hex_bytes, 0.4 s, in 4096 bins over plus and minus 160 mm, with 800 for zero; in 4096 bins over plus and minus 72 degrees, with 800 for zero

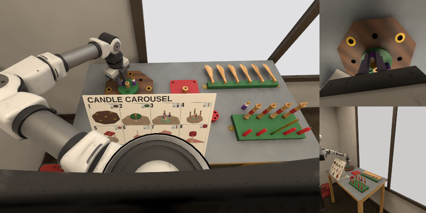R -189 599 486, -1 100 0, 56 0 83, 18. Base. Head -2 60. Camera 661, 0 87 50, 100 0 0

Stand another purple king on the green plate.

800800800800800800B73800800800800800
